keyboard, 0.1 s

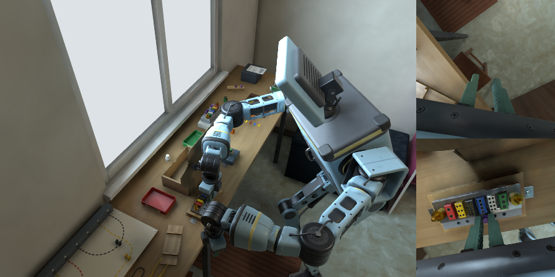R -1 1111 856, -1 100 1, 47 0 88, 10. L 12 1076 595, 0 100 0, 29 0 -96, 26. Base. Camera 1941, -1 67 74, 100 1 0

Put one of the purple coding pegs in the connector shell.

R> z15
